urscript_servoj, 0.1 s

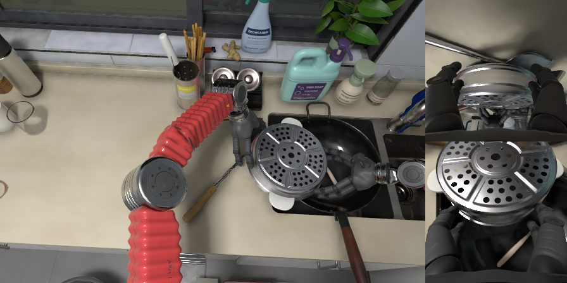R joints 95 56 -104 98 128 -36 35, 575 -158 821, 20 73 -65, 95 -31 -5, 126, tips 18 -72 146, 18 76 146, -18 69 147, -18 -69 147. L joints 109 13 -124 52 -36 72 6, 649 69 844, -16 -37 -91, 95 -30 -5, 123, tips 18 70 147, 18 -69 147, -18 -72 146, -18 73 146. Torso joints 325. Camera 242 190 1661, 45 1 -89, 5 -100 2
servoj([1.6506, 0.9813, -1.8225, 1.7117, 2.2394, -0.6337, 0.6122]) # right
rq_move(0) # right
set_thumb([0.018, -0.072, 0.146]) # right
set_index([0.018, 0.076, 0.146]) # right
set_middle([-0.018, 0.069, 0.147]) # right
set_ring([-0.018, -0.069, 0.147]) # right
servoj([1.8999, 0.2297, -2.1666, 0.9073, -0.6236, 1.2487, 0.1084]) # left
rq_move(6) # left
set_thumb([0.018, 0.070, 0.147]) # left
set_index([0.018, -0.069, 0.147]) # left
set_middle([-0.018, -0.072, 0.146]) # left
set_ring([-0.018, 0.073, 0.146]) # left
set_torso([0.325])

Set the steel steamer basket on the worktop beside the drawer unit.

servoj([1.6517, 0.9679, -1.8221, 1.7057, 2.2366, -0.6310, 0.6208]) # right
rq_move(17) # right
set_thumb([0.018, -0.065, 0.148]) # right
set_index([0.018, 0.064, 0.150]) # right
set_middle([-0.018, 0.061, 0.149]) # right
set_ring([-0.018, -0.061, 0.149]) # right
servoj([1.8981, 0.2233, -2.1653, 0.9120, -0.6238, 1.2427, 0.1145]) # left
rq_move(19) # left
set_thumb([0.018, 0.067, 0.147]) # left
set_index([0.018, -0.065, 0.147]) # left
set_middle([-0.018, -0.072, 0.148]) # left
set_ring([-0.018, 0.073, 0.147]) # left
